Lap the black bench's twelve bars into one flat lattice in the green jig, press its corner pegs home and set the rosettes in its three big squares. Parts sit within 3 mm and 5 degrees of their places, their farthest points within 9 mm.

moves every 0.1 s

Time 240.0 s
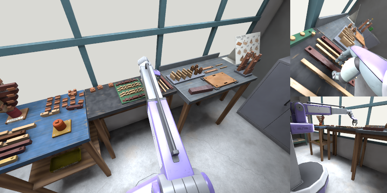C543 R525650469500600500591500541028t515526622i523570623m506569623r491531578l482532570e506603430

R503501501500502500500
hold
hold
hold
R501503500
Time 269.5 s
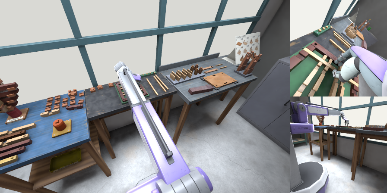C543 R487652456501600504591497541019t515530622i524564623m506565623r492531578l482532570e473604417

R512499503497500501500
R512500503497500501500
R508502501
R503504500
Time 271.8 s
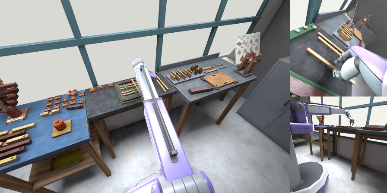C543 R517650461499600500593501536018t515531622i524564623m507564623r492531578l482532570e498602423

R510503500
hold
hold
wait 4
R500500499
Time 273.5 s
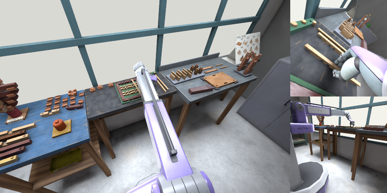C543 R519658461500600500593500536018t515531622i524564623m507564623r492531578l482532570e500609423

hold
R500502499
hold
Rt500504500i500495499m500496500
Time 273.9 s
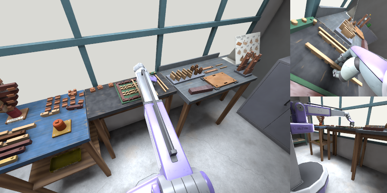C543 R519659461500600500593500536018t515531622i524563623m507564623r492531578l482532570e500610423

Rt500505500i500494499m500494500
Rt500505500m500494500
Rt500505500m500494500
Rt500501500i499500500m500498500
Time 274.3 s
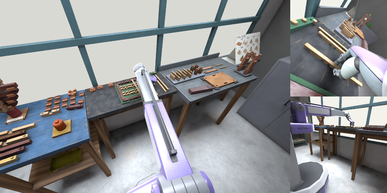C543 R519659461500600500593500536009t515535623i524559622m507558624r492531578l482532570e500610423

Rt501505497i499498499m499497498r500500499
Rt501510496i499495499m499495497r500499496l501500497
Rt502513495i499494499m499494497l502499496
Rt501512496r500499496
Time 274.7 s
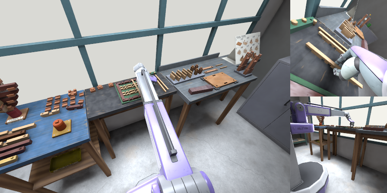C543 R519659461500600500593500536007t515536622i523558622m506558623r492530576l483531567e500610423

Ri499494498m500494497r500499496l502499496
Rr500499496l501499496
Rr500499496l501499496
Rr500499496l501499496
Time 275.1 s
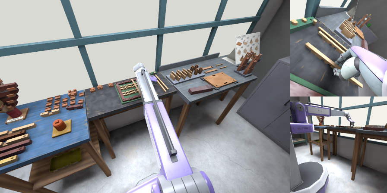C543 R519659461500600500593500536007t515536622i523558622m506558623r492529572l484530562e500610423

R501497500r500499496
R501486500
R498475499r500499496l500501498
R481472495500499500500
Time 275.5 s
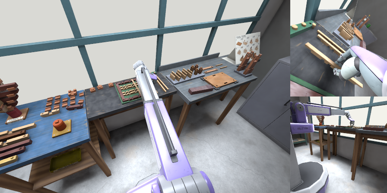C543 R518653461500600500593500536007t515536622i523558622m506558623r492528568l484530559e500606423

R462476492500498500500
R447486489500497500500r500500497l500501499
R440494488500496501500
R440499488500496501500
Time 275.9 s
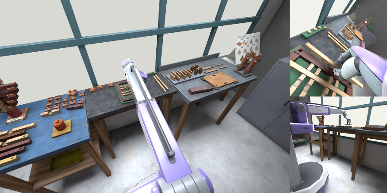C543 R499648457500600500592500540007t515536622i523558622m506558623r492528566l483531557e483601419

R447501489500497501500
R460504491500497500500r500501498
R474506494
R487504497500499501500
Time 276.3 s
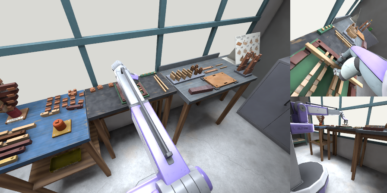C543 R481650454501600500590499543007t515536622i523558622m506558623r492529565l483531557e469602416

hold
hold
hold
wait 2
R502499500
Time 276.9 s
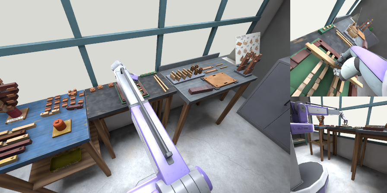C543 R481651454500600500590500543007t515536622i523558622m506558623r492529565l483531557e468603416

hold
hold
hold
R501502498501500500500
R501505498501500501500t500511496r499500498
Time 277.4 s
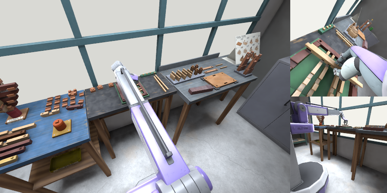C543 R481651454500600501590500543007t515536622i523558622m506558623r492529565l483531557e468603415

R501506498501500501500
R501506499
R501506499
R501505499
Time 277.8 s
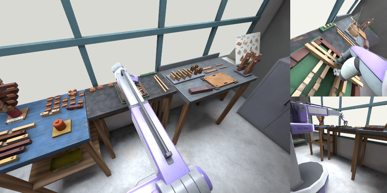C543 R481654454499600501590500543007t514536622i523558622m506558623r492529564l483531557e469606415

R501504499
R501503499
R501503500
hold
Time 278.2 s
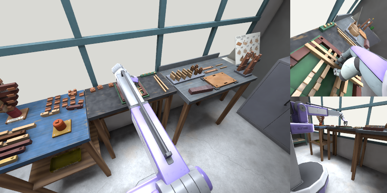C543 R476658452499600501591500543007t514536622i523558622m506557622r492529564l483531557e464609414

R500502499
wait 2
R501502501501501501500
R501502501502501501500
R500502500
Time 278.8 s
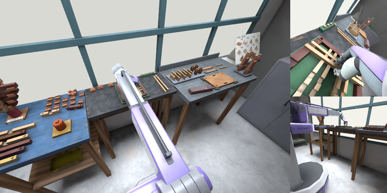C543 R476658453498600503591500542007t514536622i523557622m506557622r492529564l483531557e464609414

R499502499
R499502498
R501502496
R502502497
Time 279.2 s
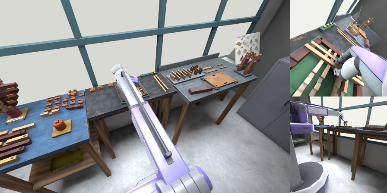C543 R476658452498600503591500542007t514536621i523558622m506558623r492529564l483531557e464610413

R503502498
R502502499
R500502500
hold
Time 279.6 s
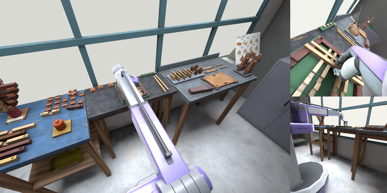C543 R476658452498600503591500542007t514536621i523558622m506558622r492529564l483531557e464610413

hold
hold
R501497499501500501500
R501493498502500502500
R501492498502501501500
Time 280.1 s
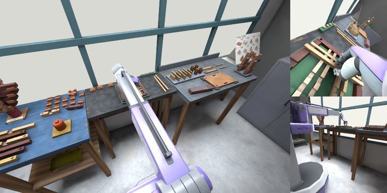C543 R481654453497600505591501542007t514536622i523558622m506558623r492529564l483531557e469606413

R501494498
hold
R501498499
hold
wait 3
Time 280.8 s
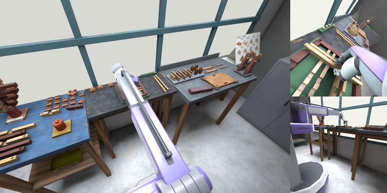C543 R481653453497600505591500542007t514536622i523558622m506558623r492529564l483531557e469605413

R500501500498501500500
R500503500496501500500
R500504500
R501505499
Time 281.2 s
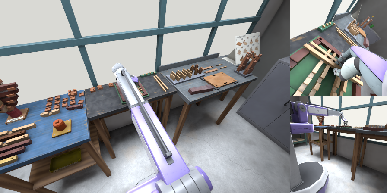C543 R481655453497600502591502541007t514536622i523558622m506558623r492529564l483531557e469606415

R501504499
R501503499
hold
hold
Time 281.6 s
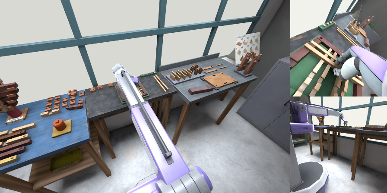C543 R481656453497600502591502541007t515536621i523558622m506558623r492529564l483531557e469607415

R501501500501500501500
R501500501502500502500
R500499500502500502500
R499499499
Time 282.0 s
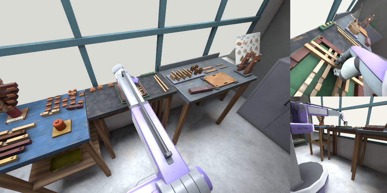C543 R480656454495600503591503541007t514536622i523558622m506558623r492529564l483531557e469607414

R500499496
R501498495
R503498496
R503499498
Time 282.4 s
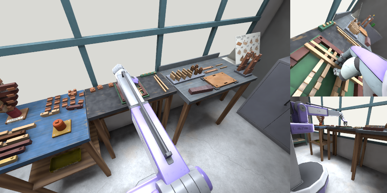C543 R481656453495600504591503541007t515536622i523558622m507558623r492529564l483531557e470607413

R502499499
R501499500
hold
hold
Rt500508497i500496499m499495498r500500499
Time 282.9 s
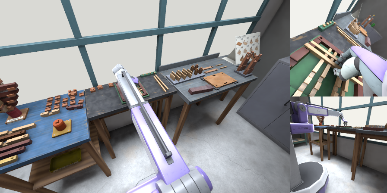C543 R481656453495600504591503541007t515536622i523558622m507558623r492529564l483531557e470607413

Rt500503499i500499499m500498499
Rt500499500i500501500m500501500r499500500l499500500
Rr499500500l499500500
Rt500499500i500501500m500501500r500500499l501500500
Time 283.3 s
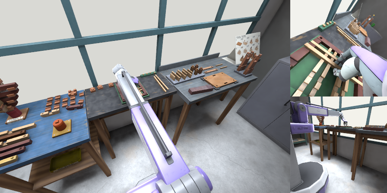C543 R481656453495600504591503541009t515535622i524560622m507559623r491528565l482531556e470607413

Rt500499500i500501500m500502500r501500500l501500500
Rt500499500
Rm500503500
hold
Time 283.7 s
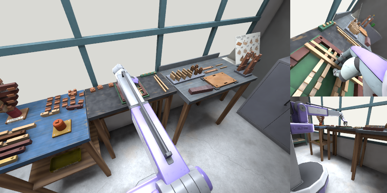C543 R481656453495600504591503541011t515534622i524561622m506559622r492528565l483531556e470607413

Ri500499500m500503501
Ri500498500m500503501
Ri500497500m500504501
Rt500498500i500499500m500506501
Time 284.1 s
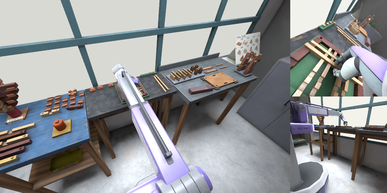C543 R481656453495600504591503541011t515534622i524559622m506560622r492528565l483531556e470607413

R500498499
Rm501507502
R501498499
Ri499498499
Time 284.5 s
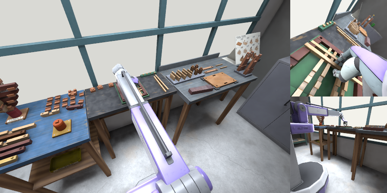C543 R480656453495600504591503541014t515532622i524561622m507562622r492528565l483531556e469607413

Ri499497499
R501499500m500505502
Rm500506502
Ri499497499
R501498500m500506502
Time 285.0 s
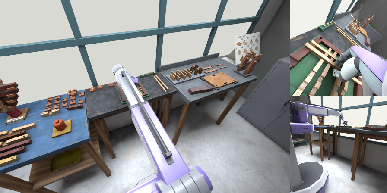C543 R480656453495600504591503541014t515532622i523560622m506562622r492528565l483531556e469607413

R501495499
R501491499i500497499
R501488499i500497499
R502488500m500502501
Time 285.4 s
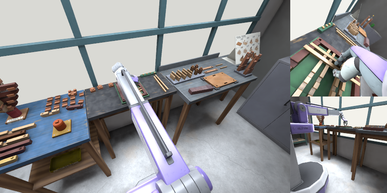C543 R480652453495600504591503541015t515532622i523557621m507568624r492528565l483531556e469604413

R505492501499500499500t500498500i500501501m500498499r499500502l500500502
R509497503498500497500i501505502r499501506l500500504
R512499504498500496500i501506502l500500507
R511500504498500497500i500505501l500501510
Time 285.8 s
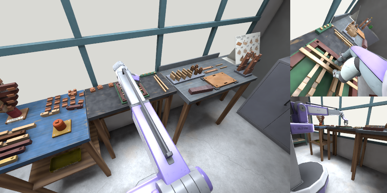C543 R484651454499600501591500541019t515530622i524563623m507565623r491529570l482531561e471603415

R507502503i500503500r500501503l500500505
R503504501r500501503
R501506499r500501503l500501502
R501506499r500501503l500502504
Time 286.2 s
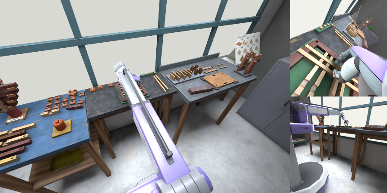C543 R485654455500600500591500541019t515531621i524565623m507565623r492530574l482531566e471605417

R501505499r500501503l500501502
R501504500r500501503l500501502
Rt500499501l500500502
Rr500500501l500500503
hold
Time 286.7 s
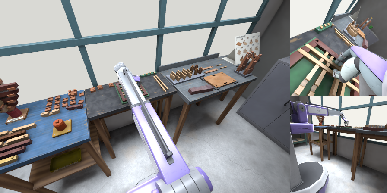C543 R480656454499600501592500540019t515531621i524565623m507565623r492532578l482532569e467608416

hold
R501495500t500498502
R504486501
R521483506t500499501
R540487512500501499500t500502499m500498499
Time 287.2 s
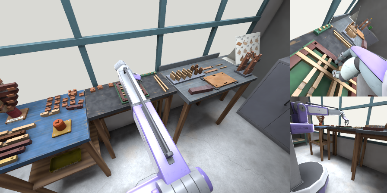C543 R488650456500600500591500541021t515529623i524565623m507565623r492531578l482532570e474602418

R555494516500502500500i500499500m500498500
R560497518500502500500m500499500
R563498519500502500500
R563499520
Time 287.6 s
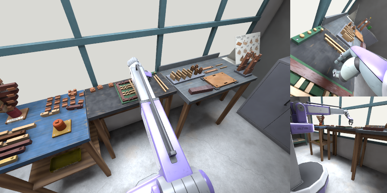C543 R508649462500600500592500539018t515531622i524564623m507564623r492531578l482532570e494601425

R560500518501502499500
R554501516501502499500
R541504512
R526506508500501500500
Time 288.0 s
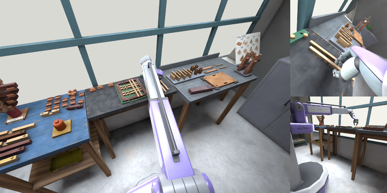C543 R531649470500600500593500536018t515531622i524564623m507564623r492531578l482532570e512602432

R513504503
hold
R501499499
hold
hold
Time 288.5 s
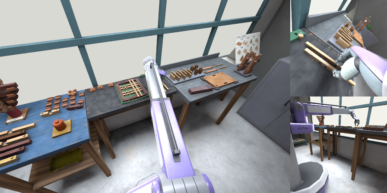C543 R536651471500600500593500536018t515531622i524564623m507564623r492531578l482532570e515603433

hold
hold
R499499499
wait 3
R501504499
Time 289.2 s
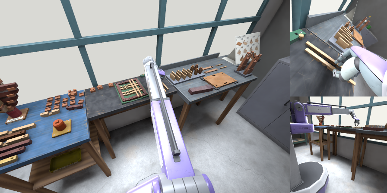C543 R536651471500600500593500536018t515531622i524564623m507564623r492531578l482532570e514603433

R502508498
R502513498
R501515499
R500514499
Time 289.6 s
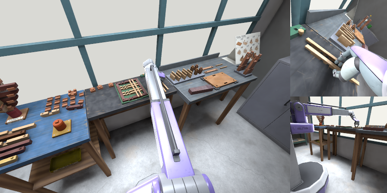C543 R536657471500600500593500536018t515531622i524564623m507564623r492531578l482532570e515608433

R499511499
hold
R500501499
hold
Rt500503500i500498500m500496500
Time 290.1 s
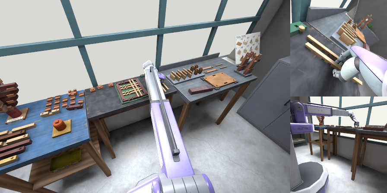C543 R536659471500600500593500536018t515531622i524564623m507564623r492531578l482532570e514610432

Rt500505500i500497500m500495500
Ri500497500m500495500
Rt500504500i500496499m500495500
Rt500499500i500496499m500499500
